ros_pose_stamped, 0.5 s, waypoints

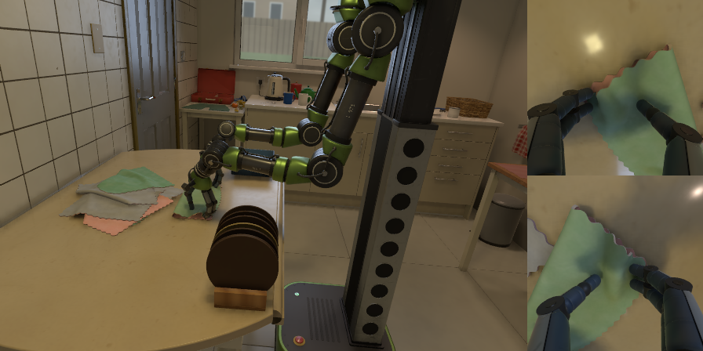R 575 -116 799, 4 4 -100, -71 -71 -6, 39, tips 0 -29 145, 12 28 147, -12 28 146. L 559 106 797, 2 -1 -100, 86 -51 2, 60, tips 0 39 145, 12 -39 146, -12 -38 146. Base. Camera 305 1119 1342, 3 -93 -36, -100 -6 6
right_pose: {position: {x: 0.5751, y: -0.1158, z: 0.7990}, orientation: {x: -0.924, y: 0.382, z: -0.011, w: 0.026}}
right_gripper: {position: 0.0394}
right_thumb: {thumb_x: 0.0000, thumb_y: -0.0289, thumb_z: 0.1453}
right_index: {index_x: 0.0115, index_y: 0.0276, index_z: 0.1465}
right_middle: {middle_x: -0.0115, middle_y: 0.0276, middle_z: 0.1463}
left_pose: {position: {x: 0.5592, y: 0.1056, z: 0.7972}, orientation: {x: 0.868, y: 0.496, z: 0.005, w: 0.009}}
left_gripper: {position: 0.0602}
left_thumb: {thumb_x: 0.0000, thumb_y: 0.0389, thumb_z: 0.1453}
left_index: {index_x: 0.0115, index_y: -0.0385, index_z: 0.1465}
left_middle: {middle_x: -0.0115, middle_y: -0.0383, middle_z: 0.1464}
base: {forward: 0.0000, left: 0.0000, turn_left: 0.000}

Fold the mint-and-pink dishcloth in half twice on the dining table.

right_pose: {position: {x: 0.5751, y: -0.1157, z: 0.7989}, orientation: {x: -0.924, y: 0.382, z: -0.011, w: 0.025}}
right_gripper: {position: 0.0395}
right_thumb: {thumb_x: 0.0000, thumb_y: -0.0286, thumb_z: 0.1453}
right_index: {index_x: 0.0115, index_y: 0.0286, index_z: 0.1464}
right_middle: {middle_x: -0.0115, middle_y: 0.0278, middle_z: 0.1463}
left_pose: {position: {x: 0.5568, y: 0.1102, z: 0.7967}, orientation: {x: 0.885, y: 0.465, z: 0.004, w: 0.009}}
left_gripper: {position: 0.0555}
left_thumb: {thumb_x: 0.0000, thumb_y: 0.0334, thumb_z: 0.1447}
left_index: {index_x: 0.0115, index_y: -0.0353, index_z: 0.1465}
left_middle: {middle_x: -0.0115, middle_y: -0.0368, middle_z: 0.1464}
